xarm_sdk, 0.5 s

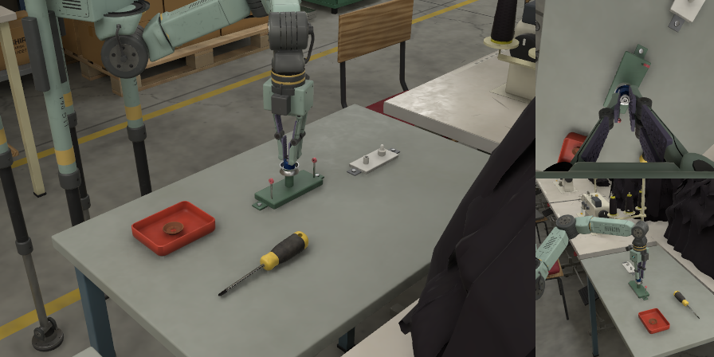R 730 -168 93, 0 0 -100, 100 4 0, 13. Base. Camera 1233 -1251 725, -39 77 -50, 90 44 -2
arm.set_servo_cartesian([729.9, -167.6, 92.7, 180.0, 0.0, 92.5])
arm.set_gripper_position(92)
base.move(0.0, 0.0, 0.0)

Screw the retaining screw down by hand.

arm.set_servo_cartesian([730.0, -167.6, 92.8, 180.0, 0.0, 44.6])
arm.set_gripper_position(59)
base.move(0.0, 0.2, 0.0)
